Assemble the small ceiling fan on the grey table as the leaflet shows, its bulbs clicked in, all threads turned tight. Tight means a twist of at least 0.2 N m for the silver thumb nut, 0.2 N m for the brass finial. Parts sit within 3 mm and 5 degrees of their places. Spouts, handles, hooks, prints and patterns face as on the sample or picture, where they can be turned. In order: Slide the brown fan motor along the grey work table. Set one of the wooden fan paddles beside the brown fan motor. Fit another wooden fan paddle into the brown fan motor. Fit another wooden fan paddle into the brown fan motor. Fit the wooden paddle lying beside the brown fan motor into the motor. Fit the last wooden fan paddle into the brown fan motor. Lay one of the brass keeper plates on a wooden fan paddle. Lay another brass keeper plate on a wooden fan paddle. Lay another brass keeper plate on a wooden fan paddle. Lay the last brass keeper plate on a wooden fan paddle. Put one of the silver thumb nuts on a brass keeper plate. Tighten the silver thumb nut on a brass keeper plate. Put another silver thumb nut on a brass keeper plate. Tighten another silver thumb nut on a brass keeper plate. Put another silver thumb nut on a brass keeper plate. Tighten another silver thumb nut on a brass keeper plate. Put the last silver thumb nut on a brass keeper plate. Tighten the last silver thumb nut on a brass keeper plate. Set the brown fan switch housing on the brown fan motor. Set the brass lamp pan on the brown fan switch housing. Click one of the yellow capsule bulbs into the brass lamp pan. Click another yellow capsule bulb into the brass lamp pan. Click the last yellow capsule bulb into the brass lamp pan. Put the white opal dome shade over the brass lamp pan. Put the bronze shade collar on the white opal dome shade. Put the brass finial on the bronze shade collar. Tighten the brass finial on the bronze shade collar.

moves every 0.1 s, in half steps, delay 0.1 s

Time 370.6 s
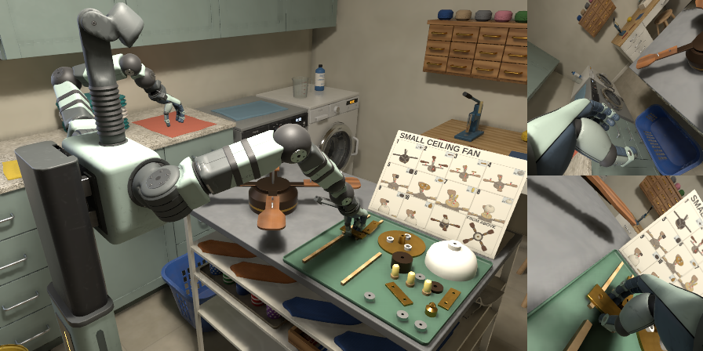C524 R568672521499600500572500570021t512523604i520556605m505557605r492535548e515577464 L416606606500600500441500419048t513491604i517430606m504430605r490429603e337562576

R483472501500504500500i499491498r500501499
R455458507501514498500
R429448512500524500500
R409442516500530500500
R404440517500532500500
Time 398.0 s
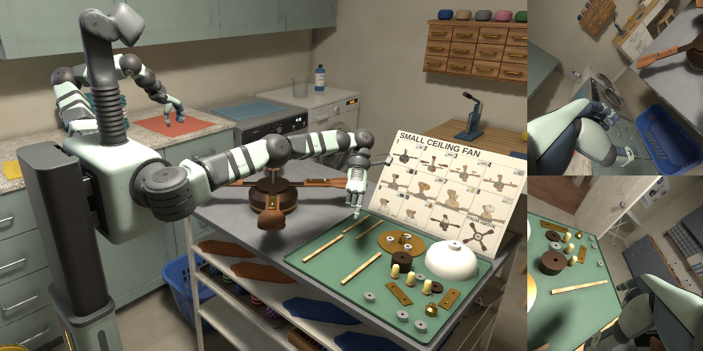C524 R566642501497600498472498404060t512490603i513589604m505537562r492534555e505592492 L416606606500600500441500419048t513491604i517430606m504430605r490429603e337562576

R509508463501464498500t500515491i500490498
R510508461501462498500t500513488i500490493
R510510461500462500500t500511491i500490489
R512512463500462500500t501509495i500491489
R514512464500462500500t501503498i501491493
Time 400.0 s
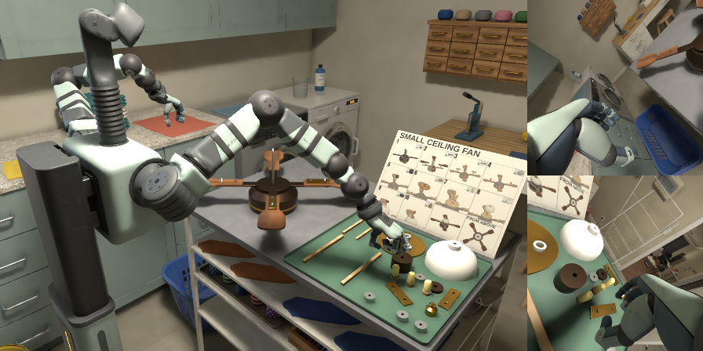C524 R579654465500600498588499453022t513516591i514563592m505537563r492534556e500562483 L416606606500600500441500419048t513491604i517430606m504430605r490429603e338562576

R511512464502462501500
R511512464500462500500
R511512464500462500500e525512464
R511512464500462500500
R510514469500462500500
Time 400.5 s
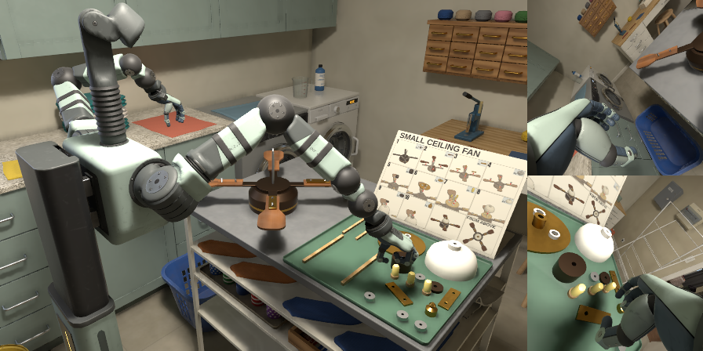C524 R582657456500600499599500486022t513516590i514563592m505537563r492534556e506562473 L416606606500600500441500419048t513491604i517430606m504430605r490429603e338562576

R508516472502462501500
R505520477502462501500
R503522483500464500500
R502526489500466500500
R500526496500470500500
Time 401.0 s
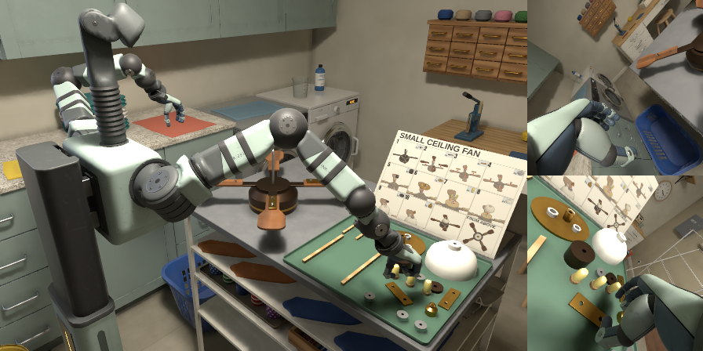C524 R585663451500600499598500520022t513516590i514563592m505537563r492534556e512567461 L416606606500600500441500419048t513491604i517430606m504430605r490429603e338562576

R499516497500480500500
hold
hold
hold
hold
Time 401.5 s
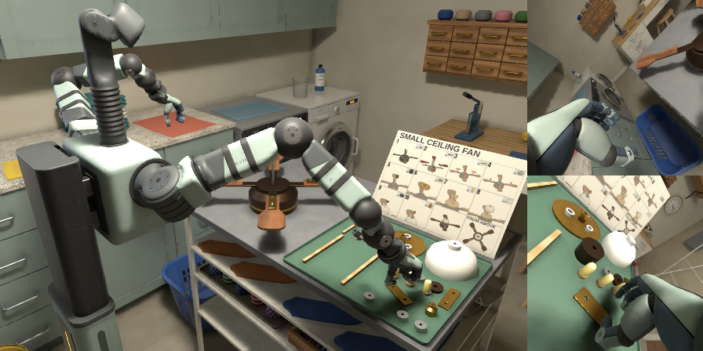C524 R585666450500600499595500532022t513516590i514563592m505537563r492534556e515571457 L416606606500600500441500419048t513491604i517430606m504430605r490429603e338562576

hold
R501498503
R500498504
hold
hold
hold
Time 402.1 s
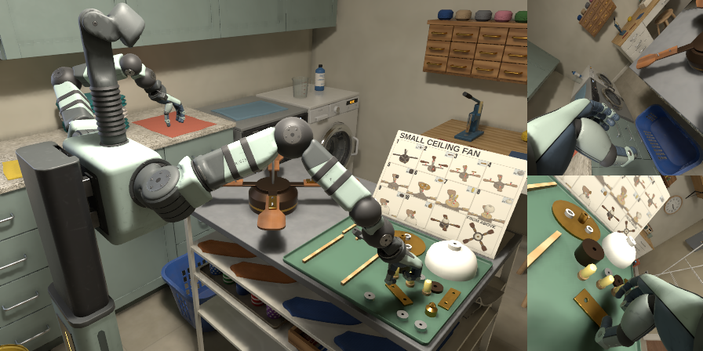C524 R585666451500600499595500532022t513516590i514563592m505537563r492534556e515571457 L416606606500600500441500419048t513491604i517430606m504430605r490429603e338562576

R498516499
R498534499
R498544499
R499542502
R497536501
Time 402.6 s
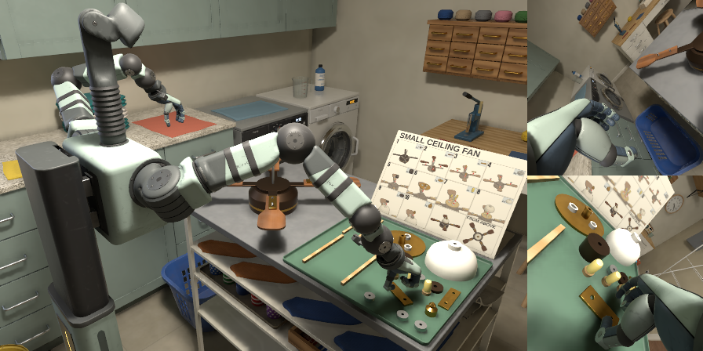C524 R585671451500600499595500532022t513516590i514563592m505537563r492534556e517575457 L416606606500600500441500419048t513491604i517430606m504430605r490429603e338562576

R497526501
R498512499
hold
hold
Rt501502500i500499501
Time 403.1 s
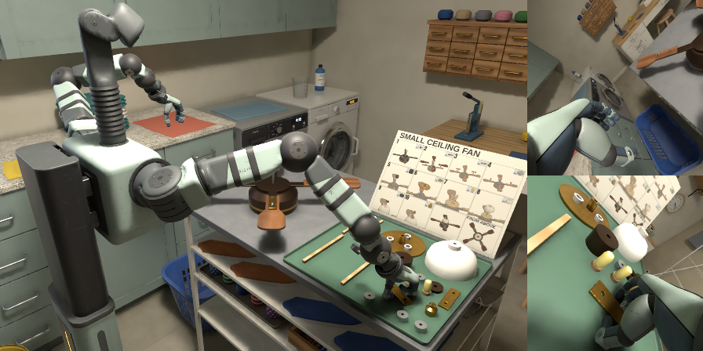C524 R585677451500600500595500531022t513516590i514562591m505537563r492534556e518579457 L416606606500600500441500419048t513491604i517430606m504430605r490429603e338562576

Rt501505500i500496501
hold
Ri500495500
Rt499500500i501495500
Rt500497500
Ri501495500
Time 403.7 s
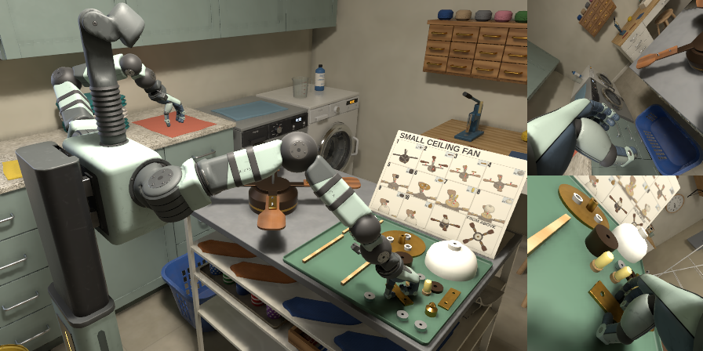C524 R585677451500600500595500531016t514520590i514559591m505537563r492534556e518579457 L416606606500600500441500419048t513491604i517430606m504430605r490429603e338562576

hold
Rt500499500i500496500
Rt500503499i500498499m500500499r500500499
Rt500509498i501494497m500500497r500500498
Rt501513496i502490495r500500497
